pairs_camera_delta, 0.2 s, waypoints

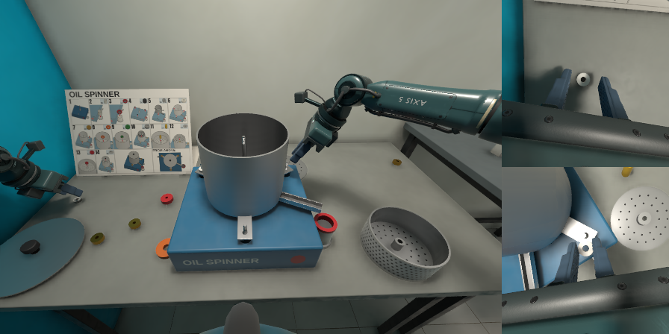R 125 -32 563, -43 61 67, 32 -59 74, 21. L -551 75 619, 6 42 90, 99 10 -11, 40. Base. Head -2 38. Camera 485, 0 -79 -62

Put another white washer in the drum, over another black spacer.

R: position x=-7 y=+1 z=+3 grip=-8 | base forward=+0 left=+0 turn_left=+0.0 | head pan=+0.1 tilt=+0.0
